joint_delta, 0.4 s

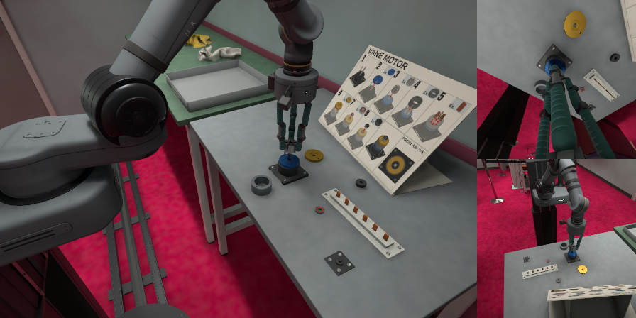R joints 14 -26 39 98 -13 50 -84, 595 43 107, 0 0 -100, 99 -12 0, 34. Torso joints 833. Base. Camera 209 -477 535, 32 73 -60, 90 -43 -5

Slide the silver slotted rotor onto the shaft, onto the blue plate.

R501498511506506479507491 B500500500
